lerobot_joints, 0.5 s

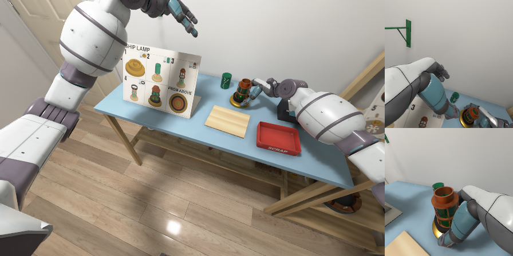R joints 85 34 -61 75 78 -39 30, 916 -66 42, -5 62 -79, 99 14 5, 96, tips 22 0 153, 33 116 155, 9 116 154. L joints 81 43 -24 104 58 -71 71, 846 204 376, 24 -73 -64, -95 -31 0, 95, tips 21 0 153, 29 -115 155, 6 -115 155. Torso joints 424. Base. Camera 213 21 570, 60 18 -78, 28 -96 0
{"right_j1.pos": 85.0, "right_j2.pos": 34.2, "right_j3.pos": -61.3, "right_j4.pos": 74.9, "right_j5.pos": 77.6, "right_j6.pos": -38.7, "right_j7.pos": 30.1, "right_grip.pos": 80, "right_thumb_x.pos": 21.6, "right_thumb_y.pos": -0.3, "right_thumb_z.pos": 152.9, "right_index_x.pos": 33.4, "right_index_y.pos": 115.7, "right_index_z.pos": 154.9, "right_middle_x.pos": 8.9, "right_middle_y.pos": 116.1, "right_middle_z.pos": 154.3, "left_j1.pos": 80.6, "left_j2.pos": 42.5, "left_j3.pos": -24.2, "left_j4.pos": 104.1, "left_j5.pos": 58.2, "left_j6.pos": -71.4, "left_j7.pos": 70.8, "left_grip.pos": 80, "left_thumb_x.pos": 21.3, "left_thumb_y.pos": -0.1, "left_thumb_z.pos": 153.5, "left_index_x.pos": 29.4, "left_index_y.pos": -115.4, "left_index_z.pos": 155.1, "left_middle_x.pos": 5.6, "left_middle_y.pos": -114.9, "left_middle_z.pos": 154.6, "t1.pos": 423.7, "forward.pos": 0.0, "left.pos": 0.0, "turn_left.pos": 0.0}

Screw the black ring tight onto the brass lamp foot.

{"right_j1.pos": 89.9, "right_j2.pos": 22.7, "right_j3.pos": -54.3, "right_j4.pos": 48.4, "right_j5.pos": 104.3, "right_j6.pos": -63.1, "right_j7.pos": -19.9, "right_grip.pos": 80, "right_thumb_x.pos": 21.6, "right_thumb_y.pos": -0.3, "right_thumb_z.pos": 152.9, "right_index_x.pos": 33.3, "right_index_y.pos": 115.7, "right_index_z.pos": 154.9, "right_middle_x.pos": 8.9, "right_middle_y.pos": 116.3, "right_middle_z.pos": 154.3, "left_j1.pos": 80.6, "left_j2.pos": 42.6, "left_j3.pos": -24.2, "left_j4.pos": 104.0, "left_j5.pos": 58.3, "left_j6.pos": -71.4, "left_j7.pos": 70.7, "left_grip.pos": 79, "left_thumb_x.pos": 21.6, "left_thumb_y.pos": -0.6, "left_thumb_z.pos": 153.5, "left_index_x.pos": 29.9, "left_index_y.pos": -114.8, "left_index_z.pos": 155.0, "left_middle_x.pos": 5.7, "left_middle_y.pos": -114.2, "left_middle_z.pos": 154.6, "t1.pos": 423.7, "forward.pos": 0.2, "left.pos": 0.0, "turn_left.pos": 0.0}
